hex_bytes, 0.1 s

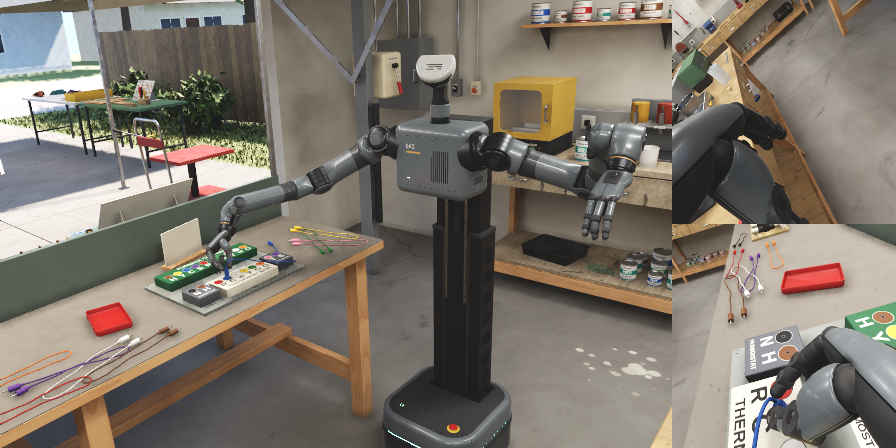R -428 792 1882, 41 69 -60, -90 19 -39, 0, tips 17 34 123, 24 58 125, 6 44 74, -13 40 67. L 615 520 1369, 0 100 0, 67 0 74, 96, tips 17 13 122, 29 -106 123, 6 -107 125, -18 -107 121. Base. Camera 879, -2 33 94, 100 6 0

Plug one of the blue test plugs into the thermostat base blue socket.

7FB801804800800800FFF8008168007FF7ED801800800800800800800800800800800800800000800800800800800800800800800800800800800800800
